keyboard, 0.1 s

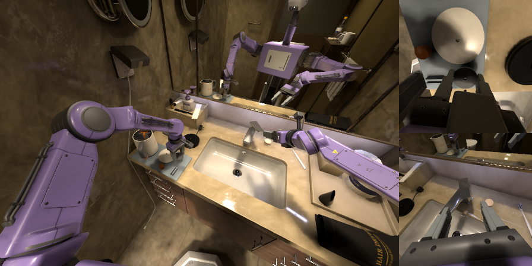R 358 444 476, -9 57 81, 99 0 11, 65. L -120 603 464, 0 100 0, 65 0 76, 49. Base. Head 7 43. Camera 1473, 0 68 73, 100 0 0

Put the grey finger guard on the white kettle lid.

L> a13 w5 e4 x10
